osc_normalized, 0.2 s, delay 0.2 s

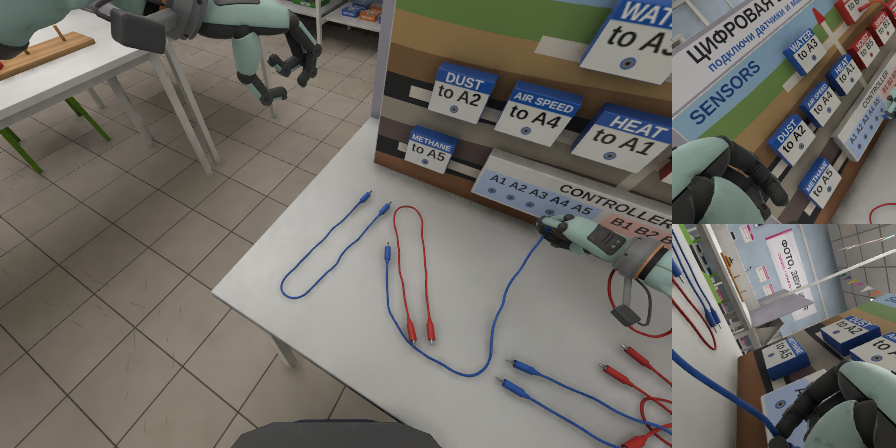R 486 -377 70, 61 15 -78, 52 67 53, 0, tips 14 32 90, 16 45 92, 5 38 53. L 501 46 329, 4 -29 -96, -56 79 -26, 7, tips 15 -25 90, 15 -53 92, 6 -36 62. Base. Head 0 41. Camera 184 -1 505, 59 0 -80, 0 -100 0

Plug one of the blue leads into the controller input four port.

[0.012, 0.004, -0.009, 0.000, 0.000, 0.000, 1.00, 0.000, 0.000, 0.000, 0.000, 0.000, 0.000, 0.000, 0.000, 0.000, 0.000, 0.000, 0.000, 0.000, 0.000, 0.000, 0.82, 0.000, 0.000, 0.000, 0.000, 0.000, 0.000, 0.000, 0.000, 0.000, 0.000, 0.000, 0.000, 0.000, 0.000]
